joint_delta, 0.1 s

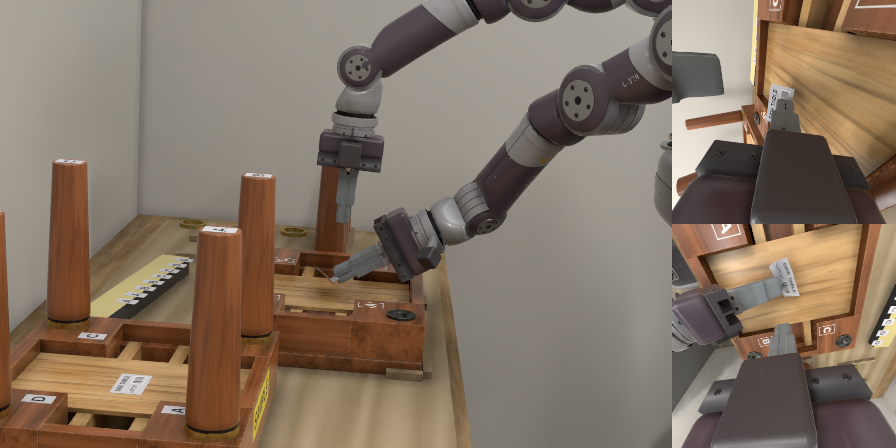R joints 5 40 45 40 1 52 -95, 577 -233 1026, 5 1 -100, 100 0 5, 0. L joints -50 70 39 30 82 -43 -138, 569 -185 948, 86 1 -50, -50 0 -86, 0. Torso joints 853. Base. Camera 509 1421 1391, 5 -97 -22, -100 -6 6

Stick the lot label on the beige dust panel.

R473636432419501508526501 L494552452479519501477499 B500500500
